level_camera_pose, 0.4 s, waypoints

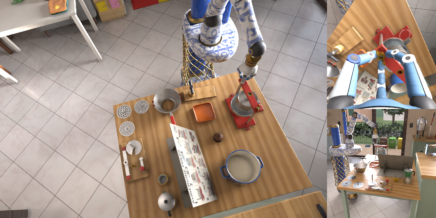R 354 1003 640, 1 100 2, 55 1 -83, 19, tips 0 -17 146, 16 10 147, -16 8 146. Base. Camera 1264, -10 90 42, 99 11 0
R589751410501600502555501417019t500500500i500500500m500500500 B500500500

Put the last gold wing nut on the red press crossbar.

R591750405500600502555501417074t500465498i521512500m476515500
